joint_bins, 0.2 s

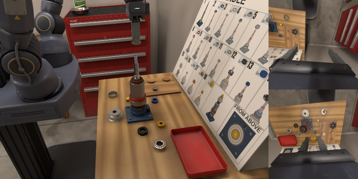R joints -10 16 9 97 -22 75 26, 425 -168 278, -1 -1 -100, 0 100 -1, 32. L joints -14 17 3 83 -20 86 20, 452 185 342, 0 0 -100, 0 100 0, 110. Torso joints 503. Base. Camera 337 -831 481, 9 85 -52, 99 -14 -5

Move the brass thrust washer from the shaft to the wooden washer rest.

129 144 135 137 121 108 145 0 128 128 128 128 128 128 128 255 128 128 128 128
